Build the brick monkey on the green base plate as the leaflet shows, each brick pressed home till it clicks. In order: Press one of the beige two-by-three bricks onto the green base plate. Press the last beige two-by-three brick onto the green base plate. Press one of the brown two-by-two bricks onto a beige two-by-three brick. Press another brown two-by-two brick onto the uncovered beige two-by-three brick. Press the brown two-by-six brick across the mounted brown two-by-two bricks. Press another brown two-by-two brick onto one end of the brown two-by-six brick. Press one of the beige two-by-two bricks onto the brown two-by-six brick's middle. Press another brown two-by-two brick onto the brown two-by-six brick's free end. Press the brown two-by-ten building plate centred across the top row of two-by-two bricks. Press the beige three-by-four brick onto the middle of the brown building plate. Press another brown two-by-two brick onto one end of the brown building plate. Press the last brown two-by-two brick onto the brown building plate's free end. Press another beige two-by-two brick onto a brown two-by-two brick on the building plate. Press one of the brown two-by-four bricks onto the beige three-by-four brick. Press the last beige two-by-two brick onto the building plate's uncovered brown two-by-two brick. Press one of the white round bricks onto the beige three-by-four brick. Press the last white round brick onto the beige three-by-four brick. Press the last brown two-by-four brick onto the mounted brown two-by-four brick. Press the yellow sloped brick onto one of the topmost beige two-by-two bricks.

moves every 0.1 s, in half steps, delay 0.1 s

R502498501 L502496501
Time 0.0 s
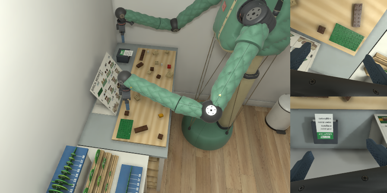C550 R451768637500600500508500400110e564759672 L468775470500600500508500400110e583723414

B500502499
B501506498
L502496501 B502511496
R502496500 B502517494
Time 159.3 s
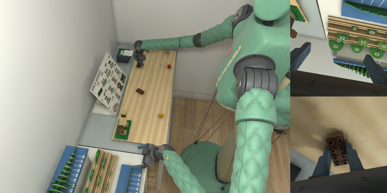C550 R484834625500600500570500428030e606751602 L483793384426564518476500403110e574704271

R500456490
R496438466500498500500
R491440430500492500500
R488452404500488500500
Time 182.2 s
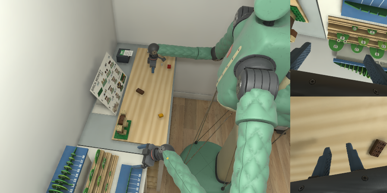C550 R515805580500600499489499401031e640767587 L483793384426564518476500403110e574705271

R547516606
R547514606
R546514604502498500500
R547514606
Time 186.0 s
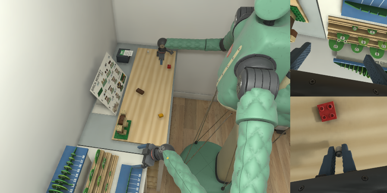C550 R530822615500600501489501401014e654759595 L483793384426564518476500403110e574705271

R459478395e460536463
R460478397
R462478396
R460478399
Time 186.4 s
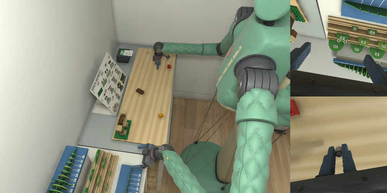C550 R521818593500600501489501401014e646766588 L483793384426564518476500403110e574705271

R462480396498502500500
R460478399
R459478395
R460476397
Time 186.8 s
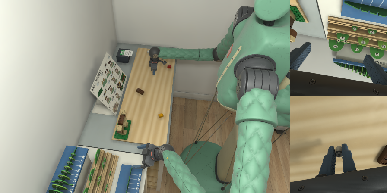C550 R513814571500600500488500401014e636772579 L483793383426564518476500403110e574705271

R462478396
R460480399
R462480398
R462478398
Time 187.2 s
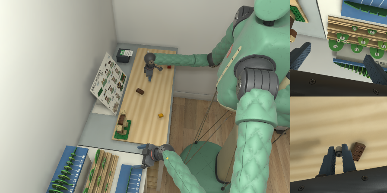C550 R503809549500600500488500401014e625777569 L483793383426564518476500403110e574705271

R460476399
R460478397500502500500
R460478399
R462478396
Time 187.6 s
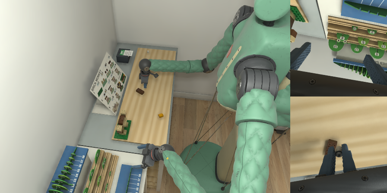C550 R495805527500600500487500401014e612780557 L483793383426564518476500403110e574705271

R460478399
R462478398
R462478398
R460476399
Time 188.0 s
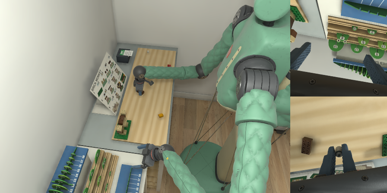C550 R486801506500600500487500401014e599781544 L483793383426564518476500403110e574705271

R460476397499502502500
R460478397
R462480396
R462482396500500500500
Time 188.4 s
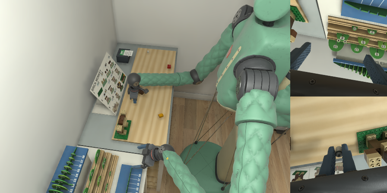C550 R477797484500600500487500401014e587780529 L483793383426564518476500403110e574705271

R462486396
R460490397
R461496402
R465500408
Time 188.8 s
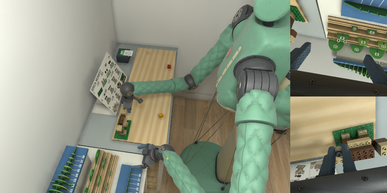C550 R468795462500600500486500401014e575777513 L483793383426564518476500403110e574705271

R474508430498502500500
R485514458
R496518483
R501514496
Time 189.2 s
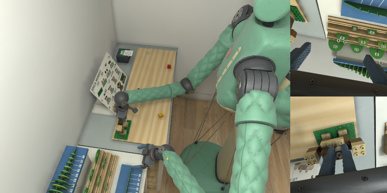C550 R462798449500600500486500401014e571775506 L483793383426564518476500403110e574705271

R502508501
hold
hold
hold
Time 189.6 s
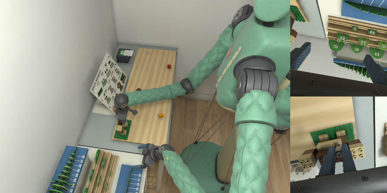C550 R462800449500600500486500401014e572775505 L483793384426564518476500403110e574705271

R502514501
R503528503
R503526503
R500514502
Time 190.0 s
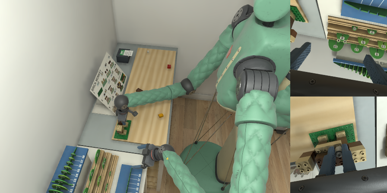C550 R462804449500600500486500401014e573776506 L483793383426564518476500403110e574705271

R500508502
R500506502
R500508502
R502512501
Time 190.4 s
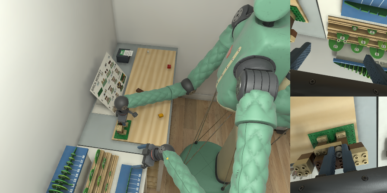C550 R462806449500600500486500401014e573775506 L483793383426564518476500403110e574705271

R502514501
R502514501500500500500
hold
hold
R502506501
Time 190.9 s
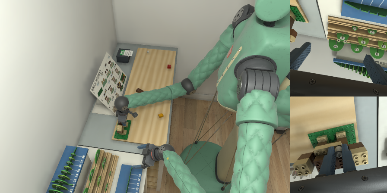C550 R462806449500600500485500401015e573775505 L483793383426564518476500403110e574705271

R502500501
R503500503
R503500505
hold
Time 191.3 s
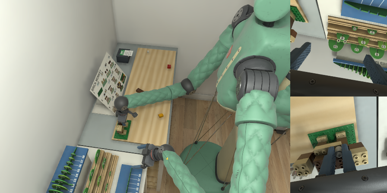C550 R462806449500600500486500401014e573776506 L483793383426564518476500403110e574705271

hold
R503506503
R503510503
R502508501
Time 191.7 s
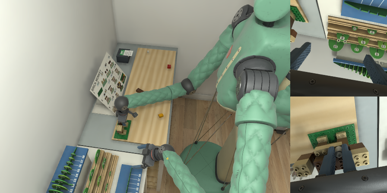C550 R462807449500600500486500401014e573776506 L483793383426564518476500403110e574705271

hold
hold
R502500501
R502498501500500500511
hold
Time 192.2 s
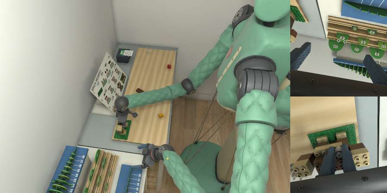C550 R462807449500600500486500401014e573776506 L483793383426564518476500403110e574705271

hold
hold
R502490501
R503466503
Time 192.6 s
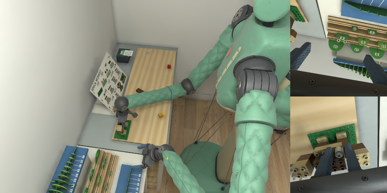C550 R462807449500600500486500401025e573776506 L483793383426564518476500403110e574705271

R504438507500500500506
R506418523
R512414547
R517436578
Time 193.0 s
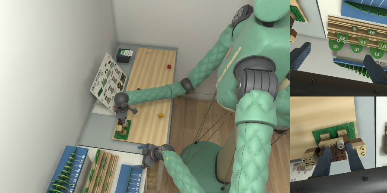C550 R463794452500600500486500401031e571775508 L483793383426564518476500403110e574705271

R521466602
R522492614
R522500614
R522506614e523504575
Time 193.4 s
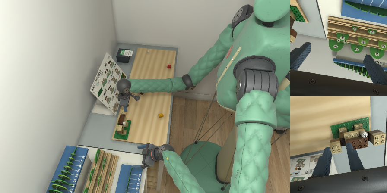C550 R467788473500600500486500401031e577777522 L483793384426564518476500403110e574705271

R522508614
R522512614
R522512614
R521512610
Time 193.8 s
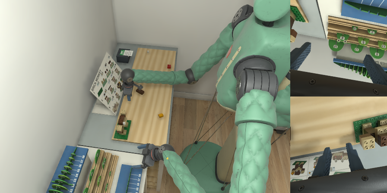C550 R471791496500600500486500401031e585778537 L483793383426564518476500403110e574705271

R522510614
R522512612
R522512614
R523512616
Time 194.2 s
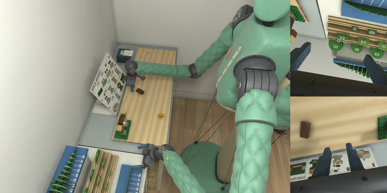C550 R475793519500600500486500401031e593777551 L483793384426564518476500403110e574705271

R522512614500498500500
R522512614
R522512614
R522512612
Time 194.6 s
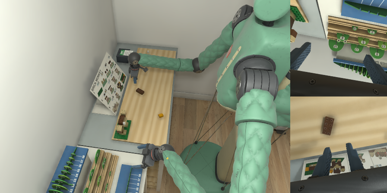C550 R480796543500600500487500401031e601775564 L483793384426564518476500403110e574705271

R523512610
R521510610
R522512614
R522512614
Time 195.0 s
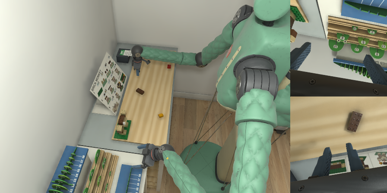C550 R484799566500600500487500401031e608771576 L483793384426564518476500403110e574705271

R522512612
R522512614
R522512612
R524512612
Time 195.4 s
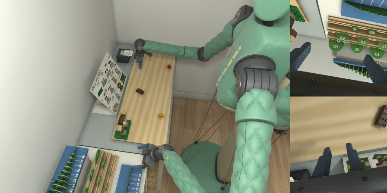C550 R488802590500600500486500401031e614766585 L483793384426564518476500403110e574705271

R524512612
R522510612
R522510612
R522512614
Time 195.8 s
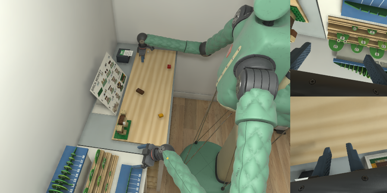C550 R493805613500600500487500401031e617760594 L483793384426564518476500403110e574704271

R522512612
R521512610
R522510612
R521512610
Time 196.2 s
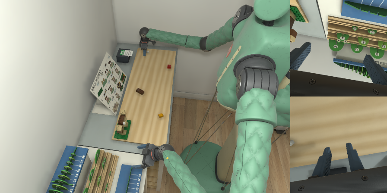C550 R497808637500600499486499401031e618755601 L483793384426564518476500403110e574704271

R522510614
R523516608
R523524608
R518544588
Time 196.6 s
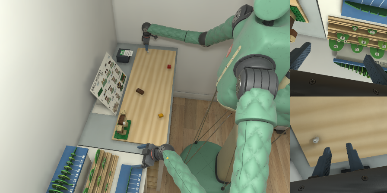C550 R502812660500600499486499401031e615748607 L483793384426564518476500403110e574704271

R514562565
R507564535
R503554512
R500528498502498501500
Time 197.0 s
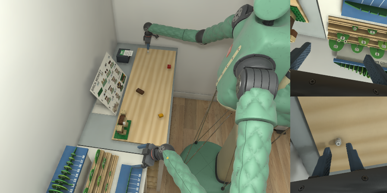C550 R504824673500600499486499401031e609747606 L483793384426564518476500403110e574704271

R503508497
hold
hold
hold
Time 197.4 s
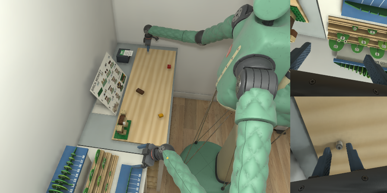C550 R504827672500600500487500401031e609748606 L483793384426564518476500403110e574704271

hold
R500512498
R502526500
R501532498
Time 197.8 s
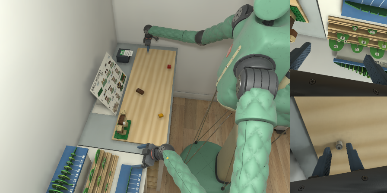C550 R504829672500600500487500401031e608748605 L483793384426564518476500403110e574704271

R501526498
R503516497
R502502500
hold
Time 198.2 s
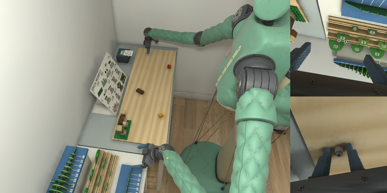C550 R504834672500600500487500401031e607749604 L483793384426564518476500403110e574704271

R502496500500500500468
R501496498
hold
hold
hold
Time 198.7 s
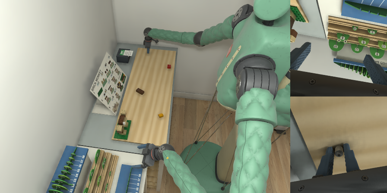C550 R504834672500600500487500401015e606749604 L483793384426564518476500403110e574704271

hold
R502492500
R500470494
R500446482
R493440448
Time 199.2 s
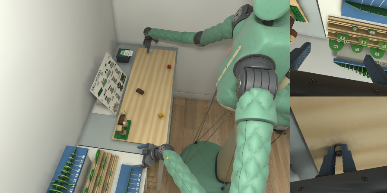C550 R503830672500600500487500401014e609749605 L483793384426564518476500403110e574704271

R489450416
R484462395
R481472389
R480480386
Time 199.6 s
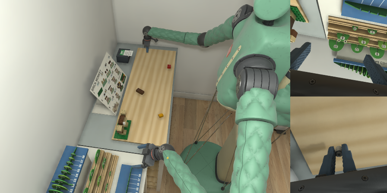C550 R501821654500600501487501401014e616753602 L483793384426564518476500403110e574704271

R480482387
R483482391e497532462
R483480389
R483480389
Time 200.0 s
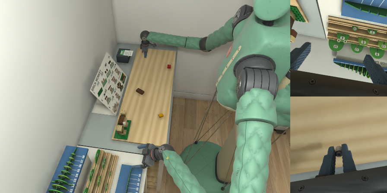C550 R496818631500600500487500401014e618760595 L483793384426564518476500403110e574705271

R481480389
R481482391
R483482391
R483480389498502500500
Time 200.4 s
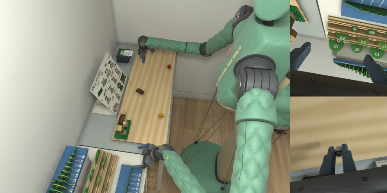C550 R492814608500600500487500401014e617765587 L483793384426564518476500403110e574705271

R483480391
R481480391
R483482389
R482482393500500500500
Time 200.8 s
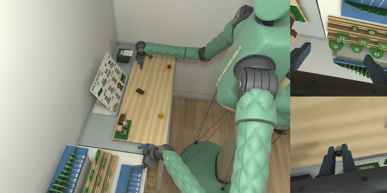C550 R487810585500600500486500401014e613770579 L483793383426564518476500403110e574705271

R482482393
R482480393
R483480389
R483480389
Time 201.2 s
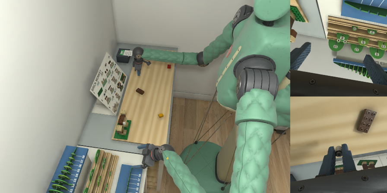C550 R483807562500600500486500401014e607774569 L483793383426564518476500403110e574705271

R483482391
R484482393
R483480391
R482480395
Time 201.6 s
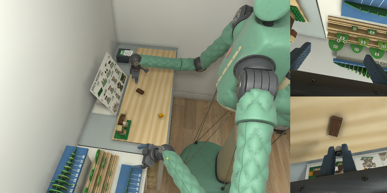C550 R479803538500600500486500401014e599777558 L483793383426564518476500403110e574705271

R483480391
R483480389
R482480393
R483480391
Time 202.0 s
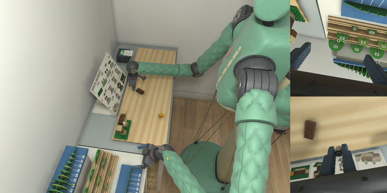C550 R474799515500600500486500401014e591779545 L483793383426564518476500403110e574705271

R483480391
R483482389
R481484391
R483488391
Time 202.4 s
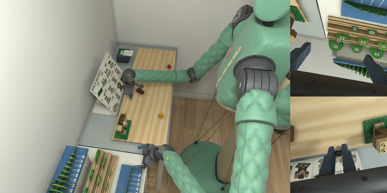C550 R470796492500600500486500401014e583779531 L483793383426564518476500403110e574705271

R483492391500502500500
R482496395
R485502405
R490510426
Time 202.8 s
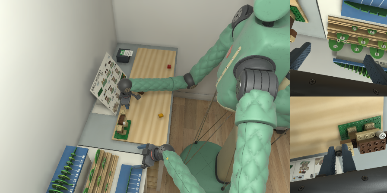C550 R466795469500600501485501401014e576777516 L483793383426564518476500403110e574705271

R495516454
R499516480
R501514496
R502506501
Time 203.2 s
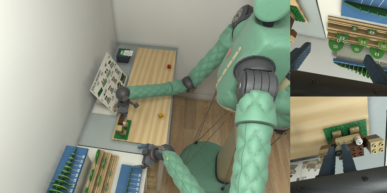C550 R464799460500600501485501401014e575777512 L483793383426564518476500403110e574705271

hold
R502498501
hold
hold
hold
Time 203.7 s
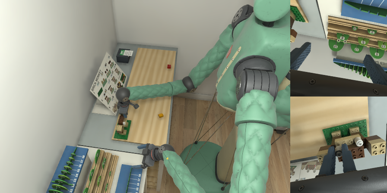C550 R464800460500600500485500401014e575777512 L483793383426564518476500403110e574705271

R503496503
R503496505
hold
hold
hold
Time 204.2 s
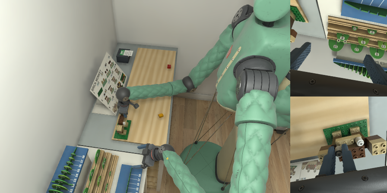C550 R464800461500600500485500401014e576777512 L483793383426564518476500403110e574705271

R502514501
R502528501
R502528501
R500516502
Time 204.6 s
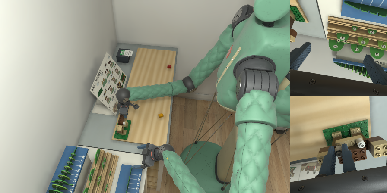C550 R464804461500600500485500401014e576777512 L483793383426564518476500403110e574705271

R500508502
R500506502
R502508501
R502512501
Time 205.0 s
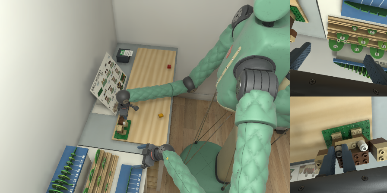C550 R464806461500600500485500401014e577778512 L483793383426564518476500403110e574705271

hold
hold
hold
R502500501
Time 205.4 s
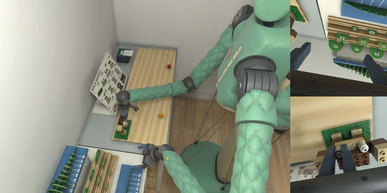C550 R464807461500600500485500401014e577778512 L483793383426564518476500403110e574705271

R502498501500500500511
R502496501
hold
hold
R502492501
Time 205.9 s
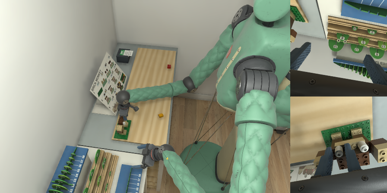C550 R464807461500600500485500401025e577778512 L483793383426564518476500403110e574705271

R502470501
R503442505498502500522
R507420521498508500500
R513414542500512500500
